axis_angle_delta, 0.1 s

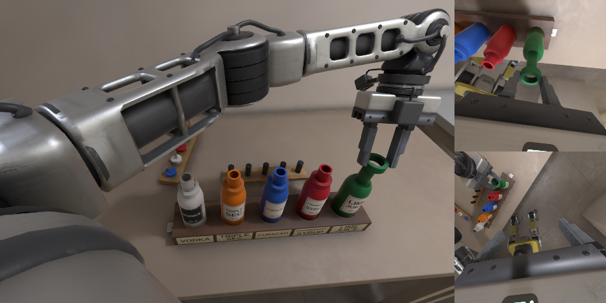R 371 -159 1302, 0 0 -100, 0 -100 0, 110. L 500 -14 996, -35 -21 -91, 51 -86 0, 41. Base. Head 36 45. Camera 106 48 1300, 57 42 -71, 59 -81 0

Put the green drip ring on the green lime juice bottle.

right position: 0.0 0.0 0.0
left position: 0.0 0.1 -0.2; rotation: -0.81 -0.55 -0.18 0.1; gripper: 3.1
base: 0.0 0.0 0.0
head: -0.1 -0.1
